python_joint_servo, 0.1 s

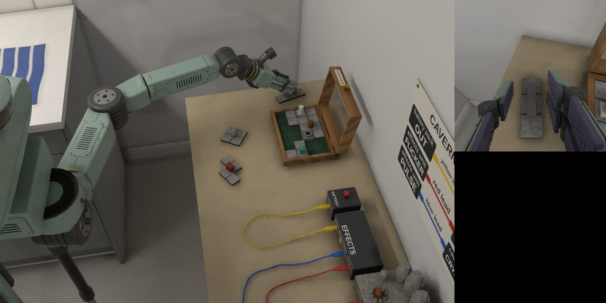R joints -82 90 90 65 90 38 0, 831 549 869, 76 23 -61, 29 -96 0, 39. Torso joints 600. Camera 590 -692 1976, 2 66 -75, 99 -9 -6
arm.servo_j([-1.430, 1.565, 1.563, 1.130, 1.577, 0.656, 0.003])
arm.gripper.move(0.039)
torso.move(0.600)

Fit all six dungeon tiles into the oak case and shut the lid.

arm.servo_j([-1.406, 1.538, 1.571, 1.096, 1.582, 0.637, 0.021])
arm.gripper.move(0.023)
